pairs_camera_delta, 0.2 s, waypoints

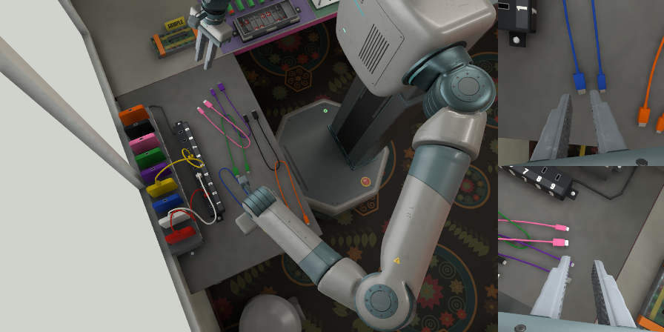R -142 -327 1204, -24 50 83, -70 -69 21, 30. L 28 166 1162, 0 29 96, 78 -60 18, 25. Base. Camera 1226, 0 -29 -96

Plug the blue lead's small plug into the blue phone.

R: position x=+0 y=+0 z=+0 | L: position x=+0 y=+1 z=+2 rotation rx=-0.1 ry=-0.2 rz=+0.0 | base forward=+0 left=+0 turn_left=+0.0
